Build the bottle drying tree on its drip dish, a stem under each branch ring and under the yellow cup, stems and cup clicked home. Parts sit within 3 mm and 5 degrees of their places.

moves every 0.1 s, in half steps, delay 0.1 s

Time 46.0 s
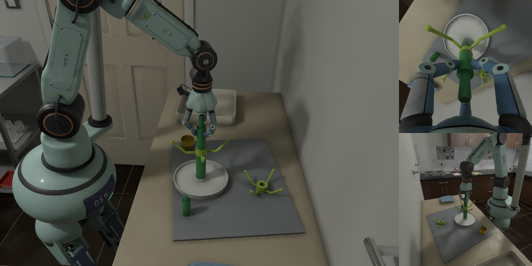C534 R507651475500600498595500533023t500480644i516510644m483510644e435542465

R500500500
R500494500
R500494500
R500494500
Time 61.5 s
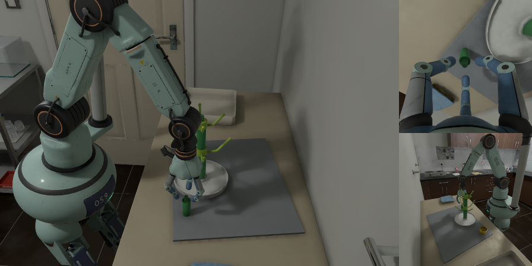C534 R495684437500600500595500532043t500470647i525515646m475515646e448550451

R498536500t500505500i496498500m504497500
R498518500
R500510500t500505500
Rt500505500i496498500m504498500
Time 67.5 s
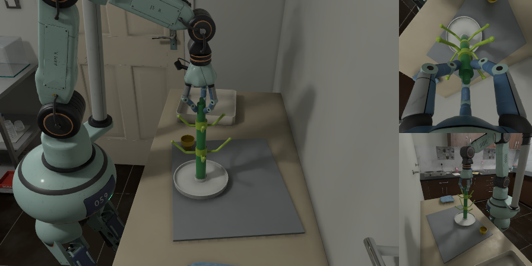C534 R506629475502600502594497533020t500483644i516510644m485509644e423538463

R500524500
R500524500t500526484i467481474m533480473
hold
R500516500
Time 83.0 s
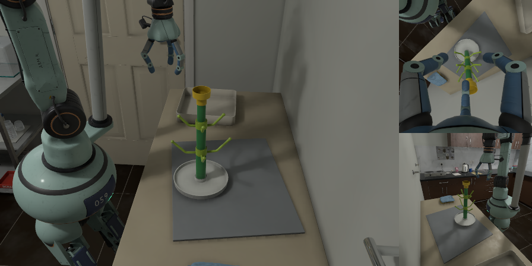C534 R479603493503600500595497532074t500455647i539523646m461523646e399537455

hold
hold
hold
hold
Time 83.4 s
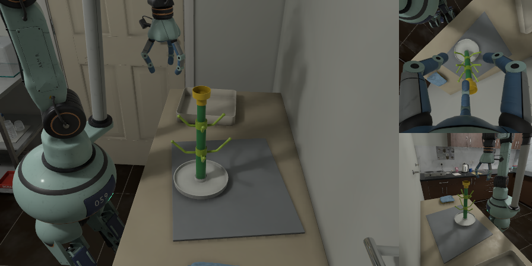C534 R479603493503600501595497532074t500455647i539523646m461523646e399537455

hold
hold
hold
hold
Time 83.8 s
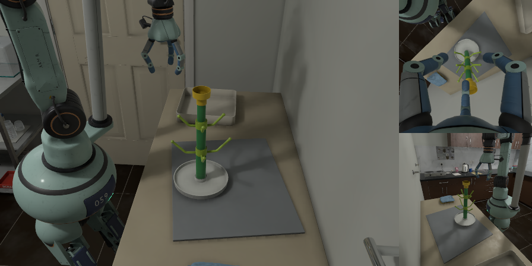C534 R479603493503600501595497532074t500455647i539523646m461523646e399537455

done
